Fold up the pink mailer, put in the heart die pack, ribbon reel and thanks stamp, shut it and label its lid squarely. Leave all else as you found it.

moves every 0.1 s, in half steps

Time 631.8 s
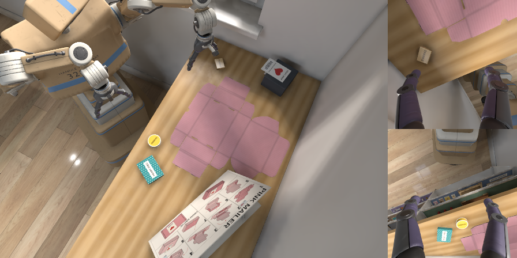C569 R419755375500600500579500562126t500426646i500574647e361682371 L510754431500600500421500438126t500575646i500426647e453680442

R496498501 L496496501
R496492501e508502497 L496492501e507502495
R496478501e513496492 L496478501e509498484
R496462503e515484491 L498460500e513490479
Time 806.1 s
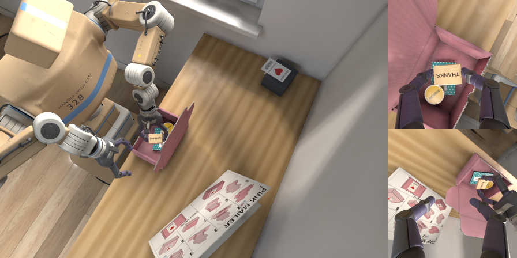C569 R445729311541591500499500600070t500456646i500543646e369667284 L459768342501592460400500497049t500524646i500458646e468687422

L501572504
L499546504
L499522504e501512494
hold
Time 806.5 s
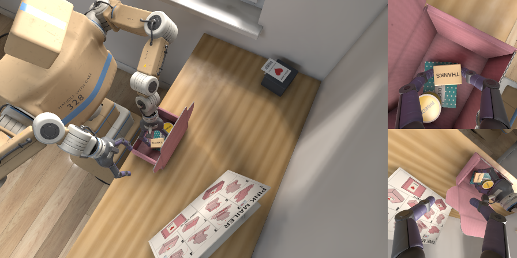C569 R445729311541591500499500600070t500456646i500543646e369667284 L459779342501591459400500497049t500524646i500458646e470694420

hold
hold
R514500489501472496500t500501500i500498500 Lt500490497i500516498
R532504474501442492500i500499500 L499494504t500497499i500506500
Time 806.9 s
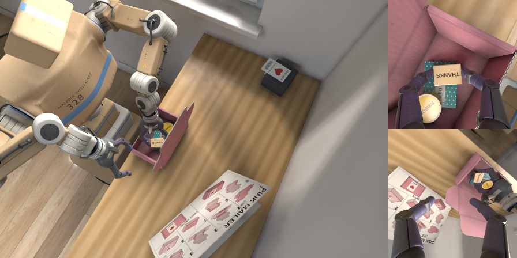C569 R445729311541591503492500600070t500457646i500543646e368668283 L459779343502591459400500497049t500524646i500458646e470693420

R540508464502428489500t500505500i500493500 L496464503t500501500i500499500
R540508464502426489500t500501500i500499500 L495428505t500503500i500497500
R539504469502428489500t500505500i500493500 L490406510500498500500t500505500i500495500
R541504468502426487500t500501500i500498500 L486406515500492502500t500508500i500498500
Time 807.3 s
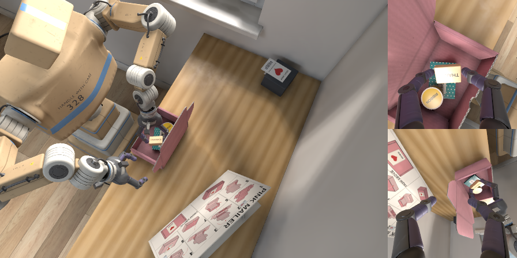C569 R454731303539588527444500583063t500460646i500539647e371675278 L458768343502591459400500496056t500527646i500454647e468686423

R541506470502428487500i500499500 L491430520505474503500t500517500i500492500
R540506471502432489500i500502500 L497454529507452505500t500514500i500495500
R525502481501456492500 L502478534509436506500t500519500i500485500
L505486538511428506500t500510500i500493500
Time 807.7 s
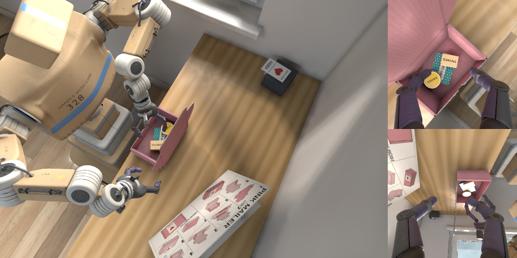C569 R462732298529585544414503550061t500461646i500538647e383676284 L458758348510593465406498467083t500546647i500446647e464679424

L505490538513426506500t500516500i500487500
L504492536513426506500t500509500i500494500
L506496532511428506500t500513500i500491500e465482474
L504504524509434506500t500507499i500498499e461480472
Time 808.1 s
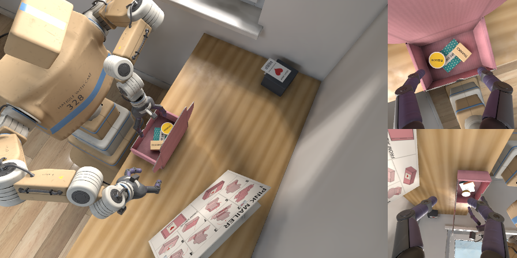C569 R462732298529585544413504549062t500461646i500539647e383676284 L459756356520596481435499424111t500562647i500434647e458676419

L499526496507456503500t500506499e468504459
L493552471504478501500t500505500i500498500
L500572467502492500500t500508500i500491500
L513576479t500503500i500496500
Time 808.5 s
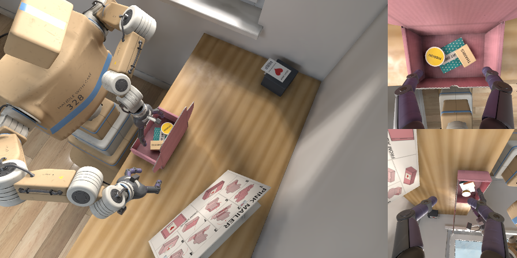C569 R462732297529585544413504550062t500461646i500539647e383676284 L459766352521597489453501412125t500571646i500429647e454680410

L523574490498500500500t500510496i500489495
L527568489t500511495
L528552487t500509496
L528540487t500503498
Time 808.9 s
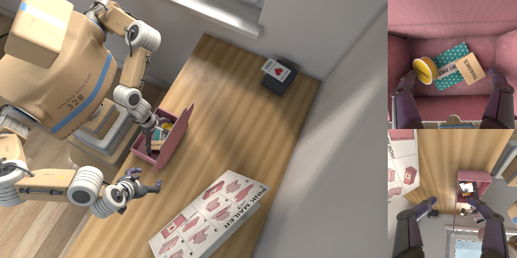C569 R462732298529585544413504550062t500461646i500539647e383676284 L464779349521597489453500412126t500581642i500420643e456690406

L519530491
L509528494i500504503
L504514499i500504502
Lt500497502i500504503
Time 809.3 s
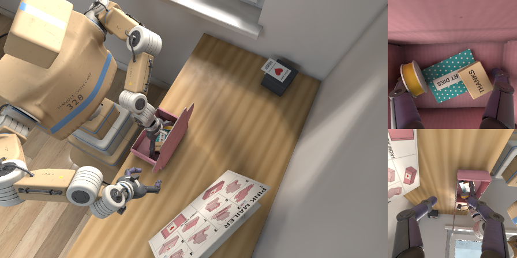C569 R461732298530585544413504550062t500461646i500539647e383676284 L467785347521597488453500412126t500585640i500414640e457693404

L501510504t500496503i500506503
Lt500492504i500511505
Lt500488505i500518507
Lt500489505i500516507
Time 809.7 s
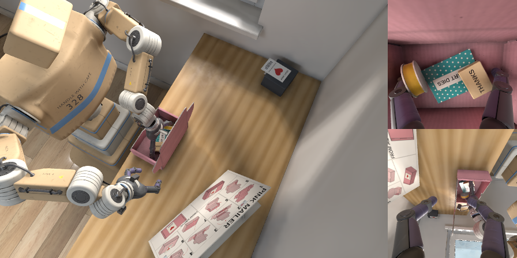C569 R462732298529585544413504550062t500461646i500539647e383677284 L467785347521597488453500412126t500585640i500415640e457693404

R501498504 Lt500488505i500517507
R501498506 Lt500487506i500520508
Lt500486506
Li500521508
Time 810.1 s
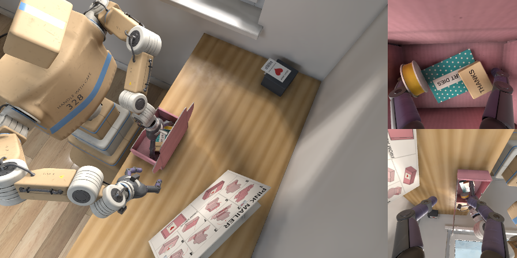C569 R462732298529585544413504550062t500461646i500539647e383677284 L467785347521597488453499412126t500585640i500415640e457693404

hold
hold
R520514500504506501500t500502500i500496500
R542530499509510503500t500509499i500488498
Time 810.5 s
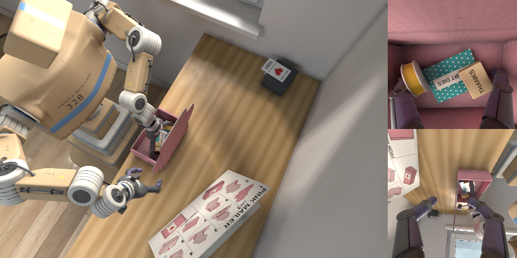C569 R463733298530584545414503551061t500461646i500538647e385678284 L467785347521597488453500412126t500584640i500416640e457693404

R555540499511512502500t500505500i500495500
R549540500510512500500t500505500i500496500
R538546506508510501500t500503500i500496500
R525552514504508501500t500509498i500486497
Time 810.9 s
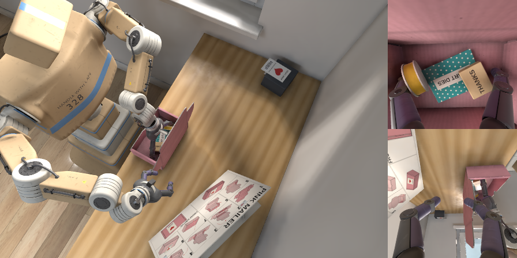C569 R472741298532582548418498557047t500468646i500531646e394686287 L467785347521597488453500412126t500584640i500416640e457693404

R514558520502504500500t500502500i500497500
R500558524t500499501i500504501
R475538531499500496500i500507502
R452514539499500494500e438500446
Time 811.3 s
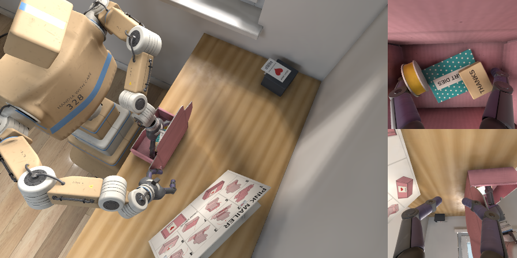C569 R473754302533581549419498559041t500470646i500528646e392693281 L467785347521597488453500412126t500584640i500416640e457693404

R445496546503498491500i500503501e432500447
R453496555508496488500
R474498561516492487500i500505501
R493500564524490484500t500501500i500501500
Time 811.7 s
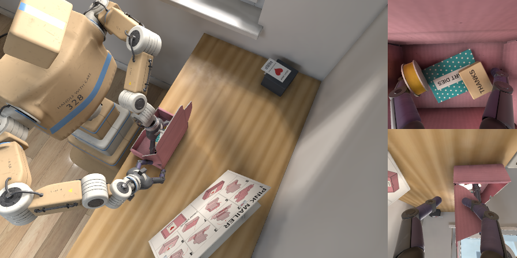C569 R465754312538575554418501557040t500470646i500527646e380695272 L467784347522597488453500412126t500584640i500416640e457693404

R511500563526490485500t500505499i500494499
R522500555524490486500t500510498i500487497
R526500544517492491500t500516495i500478493
R522500531507494495500t500516495i500478492
